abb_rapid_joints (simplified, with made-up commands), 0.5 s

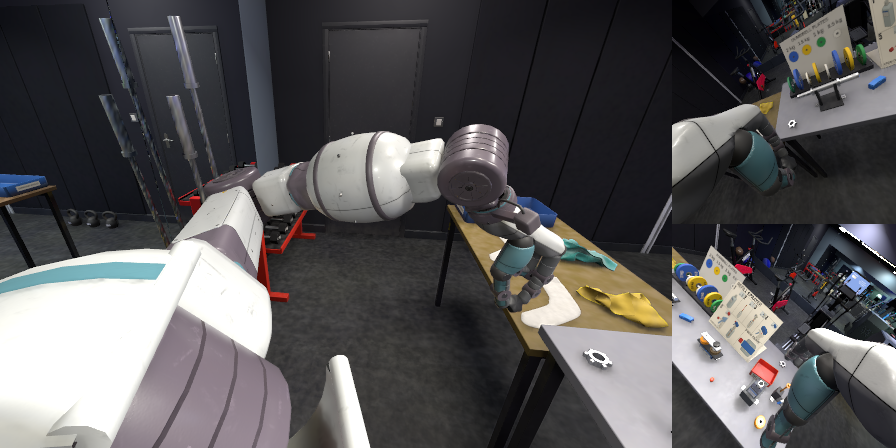R joints 80 105 -16 126 -79 80 -148, 479 -459 1271, 0 0 -100, 100 -1 0, 119, tips 21 -14 152, 30 130 154, 6 130 155. L joints 158 97 -112 137 73 -79 46, 522 423 1084, 0 0 -100, -100 -9 0, 10, tips 22 -36 153, 23 -78 155, 9 -56 78. Torso joints 415. Base. Head 80 25. Camera 160 91 1399, 16 89 -42, 98 -17 0
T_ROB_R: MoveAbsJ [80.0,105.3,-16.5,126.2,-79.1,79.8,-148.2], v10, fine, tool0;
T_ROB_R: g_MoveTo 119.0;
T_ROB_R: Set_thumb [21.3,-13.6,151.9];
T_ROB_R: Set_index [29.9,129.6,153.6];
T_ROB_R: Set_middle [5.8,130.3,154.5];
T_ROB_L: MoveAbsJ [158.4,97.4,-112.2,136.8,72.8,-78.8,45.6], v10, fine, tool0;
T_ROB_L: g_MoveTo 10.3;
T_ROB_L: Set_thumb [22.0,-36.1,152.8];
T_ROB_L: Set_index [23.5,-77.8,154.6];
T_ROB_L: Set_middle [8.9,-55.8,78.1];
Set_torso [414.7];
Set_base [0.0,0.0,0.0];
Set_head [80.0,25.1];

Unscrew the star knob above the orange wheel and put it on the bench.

T_ROB_R: MoveAbsJ [80.0,105.3,-16.6,126.2,-79.1,79.7,-148.3], v200, fine, tool0;
T_ROB_R: Set_thumb [21.2,-13.5,151.9];
T_ROB_R: Set_index [30.0,129.5,153.6];
T_ROB_L: g_MoveTo 0.0;
T_ROB_L: Set_thumb [22.7,-46.2,150.5];
T_ROB_L: Set_index [24.9,-68.0,151.8];
Set_base [-16.1,-82.3,0.1];
